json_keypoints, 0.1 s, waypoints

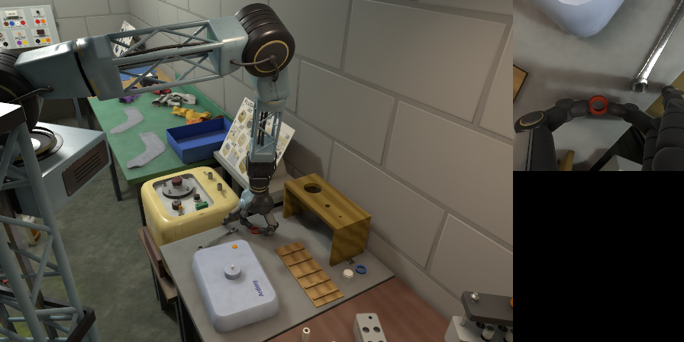R 549 -409 7, 2 5 -100, 31 95 6, 27, tips 0 -26 158, 30 111 167, 0 23 159, -30 115 165. Camera -456 -644 878, 83 19 -52, 23 -97 0
{"arm": {"points": [547.0, -416.0, 126.8, 542.1, -431.5, 5.6, 556.3, -387.3, 8.3], "thumb": [0.0, -26.3, 157.7], "index": [30.3, 111.4, 167.4], "middle": [0.0, 23.5, 159.2], "ring": [-30.3, 115.0, 165.3]}}

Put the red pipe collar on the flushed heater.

{"arm": {"points": [548.5, -416.4, 127.3, 545.3, -424.4, 6.6, 554.9, -394.2, 8.5], "thumb": [0.0, -24.5, 157.0], "index": [30.3, 106.6, 169.9], "middle": [0.0, 20.4, 158.2], "ring": [-30.3, 115.1, 165.3]}}
